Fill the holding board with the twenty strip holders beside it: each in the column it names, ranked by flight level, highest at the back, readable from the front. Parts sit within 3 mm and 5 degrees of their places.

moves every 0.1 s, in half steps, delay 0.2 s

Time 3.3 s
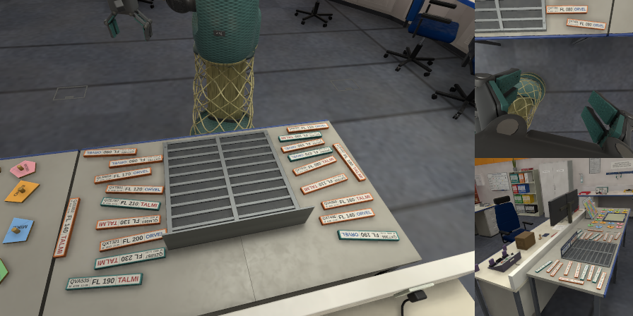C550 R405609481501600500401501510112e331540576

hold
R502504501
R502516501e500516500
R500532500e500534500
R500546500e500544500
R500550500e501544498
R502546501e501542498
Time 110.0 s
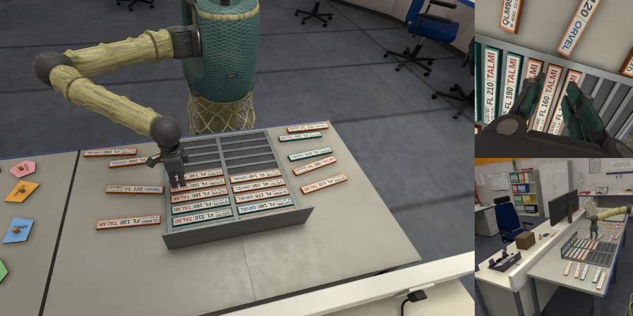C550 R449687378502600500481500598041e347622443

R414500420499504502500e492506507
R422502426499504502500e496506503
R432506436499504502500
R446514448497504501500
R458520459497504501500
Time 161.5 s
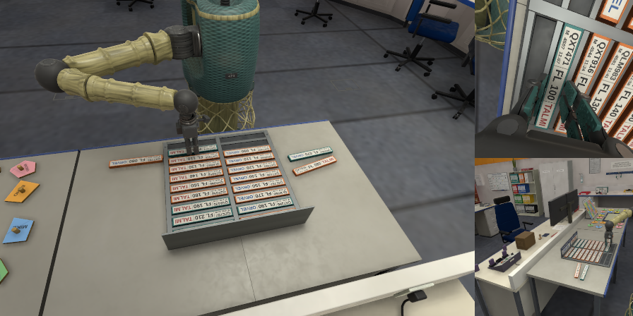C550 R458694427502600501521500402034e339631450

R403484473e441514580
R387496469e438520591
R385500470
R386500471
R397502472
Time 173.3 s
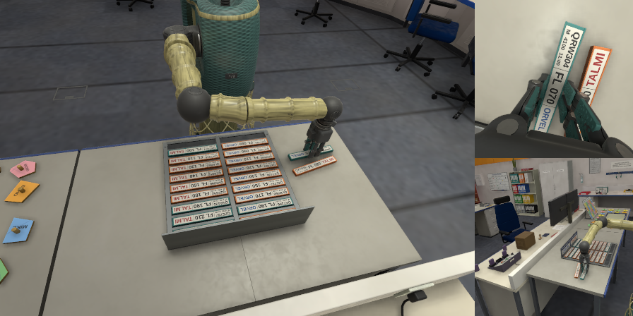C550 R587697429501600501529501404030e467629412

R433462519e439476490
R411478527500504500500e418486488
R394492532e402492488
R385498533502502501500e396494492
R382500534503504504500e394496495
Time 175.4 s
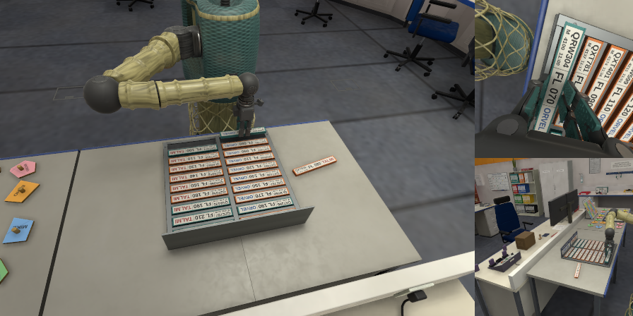C550 R512691451501600501521501402029e397624414

R500524500
R500520500
R502514501e499518497
R502508501e501514498
R500504500502500501510e498504499
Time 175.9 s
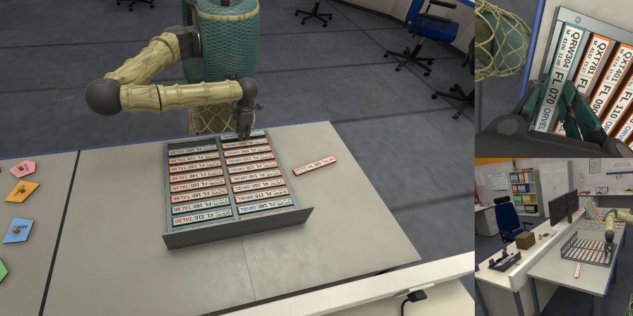C550 R512697451501600501521501402029e397626413

R500500500500500500504
hold
R500500500500500500500
hold
R501500498
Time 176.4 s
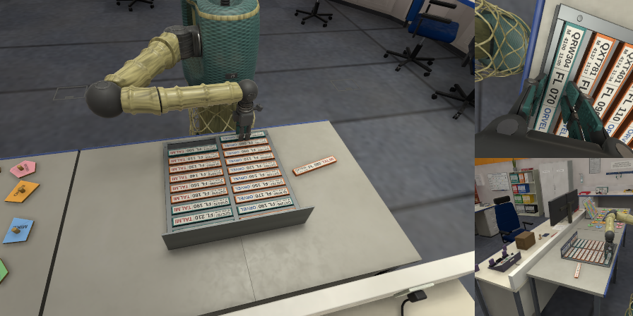C550 R512698451501600501521501402039e398628413

hold
hold
hold
R500492500
R502480501
R509464496
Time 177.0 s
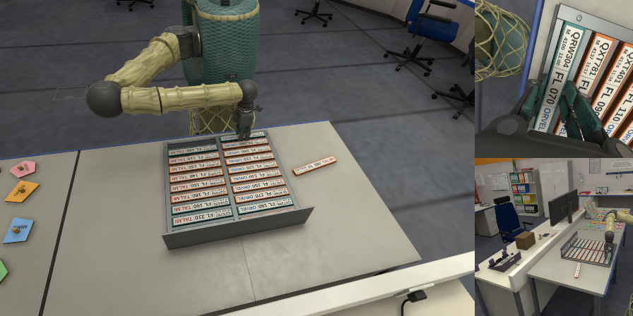C550 R512698451501600502521501402034e397628413

R521452491500498500500e519476499
R545454479500496500500e540480492
R568466466500496500507e559484486
R593482454500494500500e582490483
R610496448500492500500e602496482
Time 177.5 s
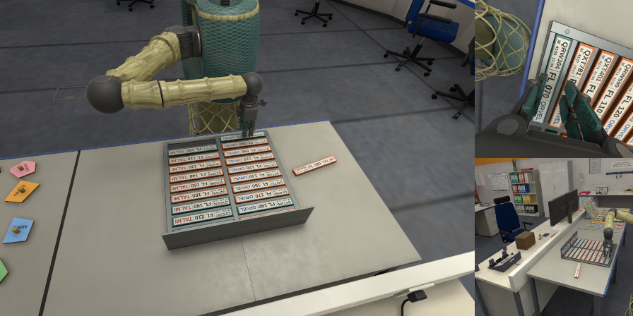C550 R517689448501600501523501403034e402622412

R617502442500492500500e606504484
R621502440498494499500e606506489
R621500440498494499500e606508493
R621500440498492499500e607506498
R620502442496492498500e609508504
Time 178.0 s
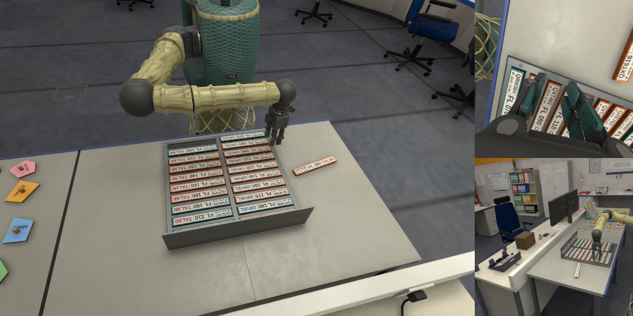C550 R546687433501600502529502404041e428622408

R614506443496492498500e604510508
R602514450499492497500e592514511
R584522457499492497500e576518511
R563526468496494498500e556518510
R544524478496496498500e539516507
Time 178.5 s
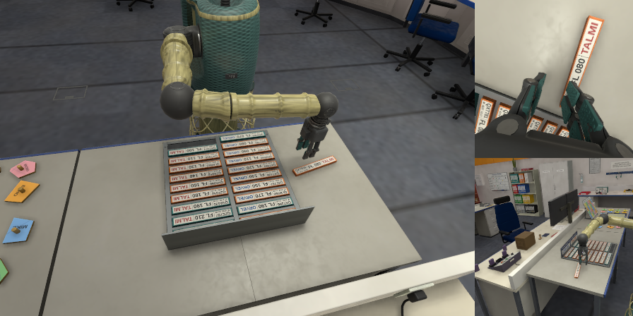C550 R578688418500600502536502407041e458624410

R524516488
R510510494498498499500
R504504497
hold
hold
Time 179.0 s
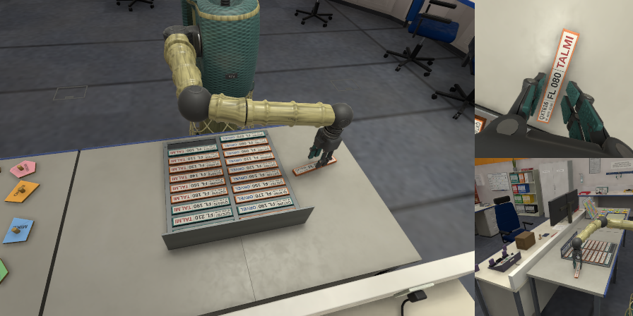C550 R589693413501600502539501408041e468628412

hold
R500508500
R500518500
R500524500
R499524502
R499520502e498514499
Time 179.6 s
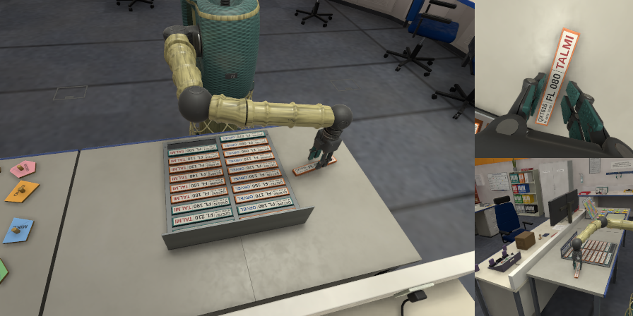C550 R589695412501600501540501408041e468629412

R500514500e498512499
R500508500e498510499
R500504500498500499482e498504499
hold
hold
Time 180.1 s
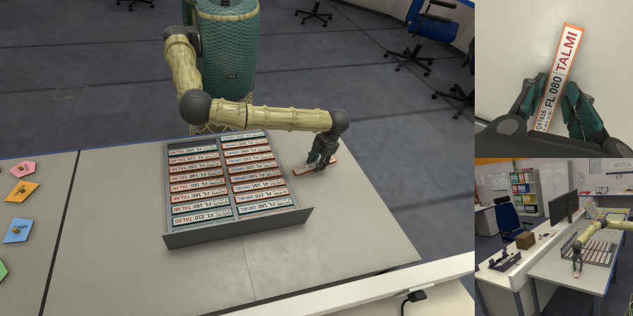C550 R589700412501600501540501408041e468631412

hold
R502498501
R500490500
R499480502500500500490
R492460502500504500500
R482442504500510500500e479470498
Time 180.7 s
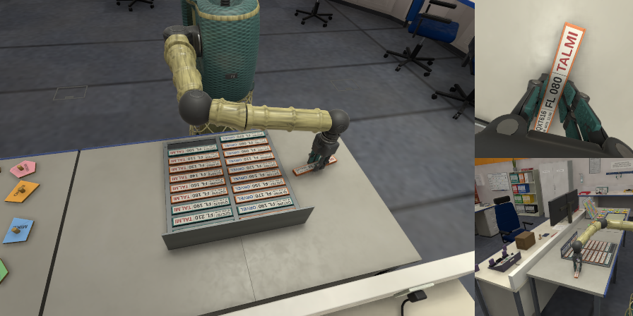C550 R589699412501600500540500408030e468631412

R460440508502526501500e458472493
R437452512502544501500e435472490
R415470516500558500500e415474489
R398486520502568501500e399480489
R390498523502574501500e393484493
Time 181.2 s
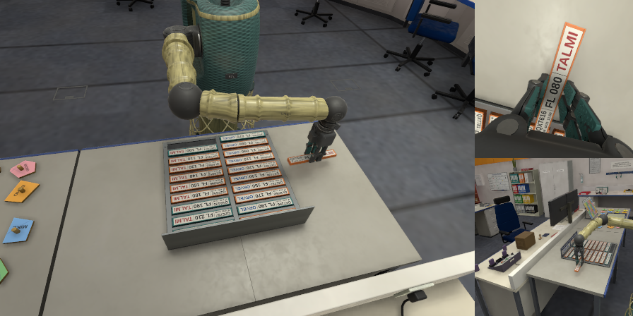C550 R580687414502600500521500402030e459624410

R387500521502576501500e394482498
R386500523502576501500e390486502
R387500524502576501500e390488507
R388500522502578501500e391488512
R388500522504578502500e393488518
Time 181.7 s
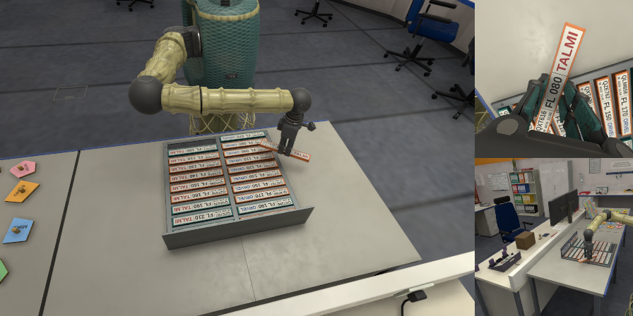C550 R551685420502600500454501411030e430618409

R386500523504576502500e392488524
R386500523502576501500e391488530
R387500521502576501500e388492535
R388500522502576501500e388500540
R388500522501576503500e390500545
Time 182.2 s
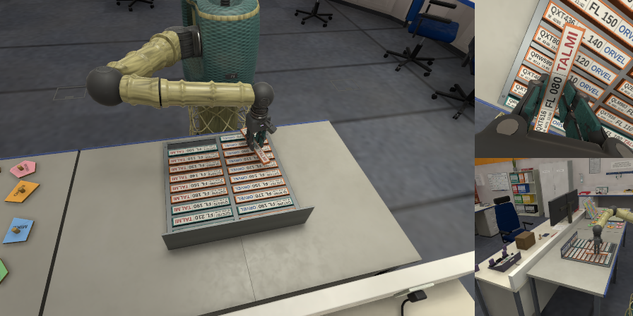C550 R520685426502600500407502464030e399615414

R386500523501576503500e389498554
R387500524502576501500e390502561
R388500522502578501500e389508568
R389502520502578501500e392514574
R394506520502576501500e397520579
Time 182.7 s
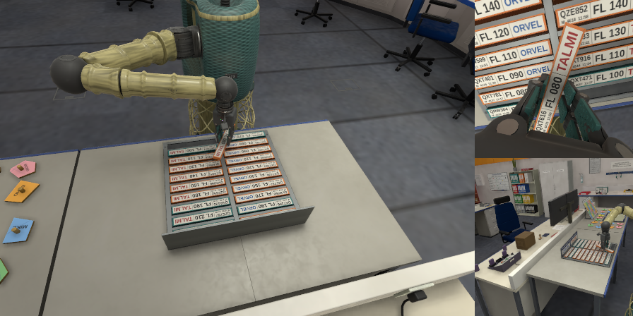C550 R489685432502600500406502535030e368615428

R406514520501576503500e411520573
R421522517501574503500e427522565
R442526512501564503500e446520550
R460524508502550501500e465520536
R478516504500532500500
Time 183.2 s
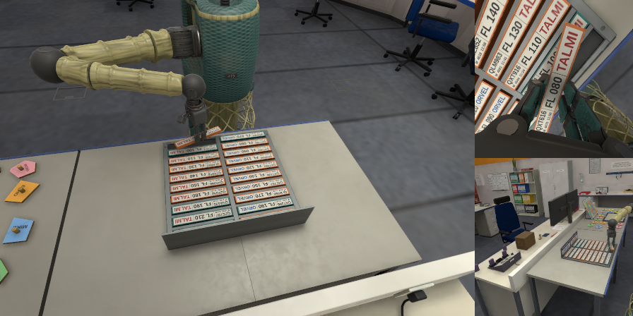C550 R462688437502600500453501588030e342621448

R491506504499516502500
R499502502499506502500
hold
R500500500
hold
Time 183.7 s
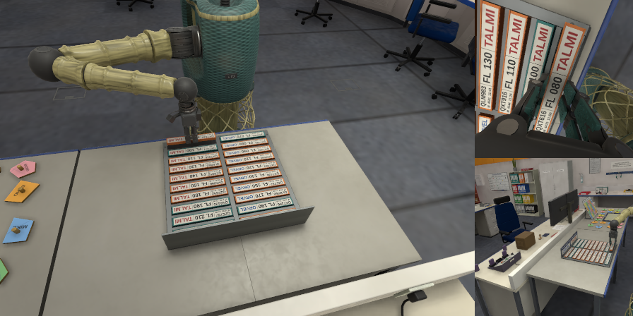C550 R456691438501600500478500598030e337623453

hold
R502508501
R502516501
R499522502
R499524502
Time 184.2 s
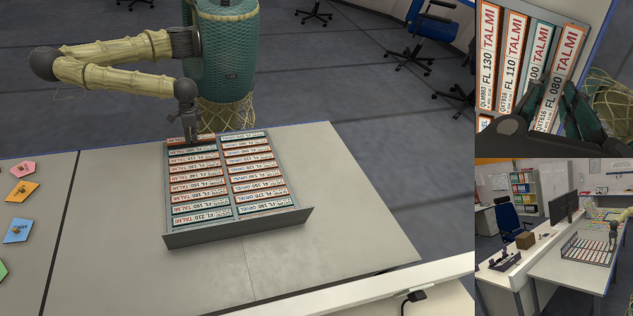C550 R456692438501600500479500598030e337624453

R500520500
R502514501
R502508501
R500504500500500500510
R500500500500500500504
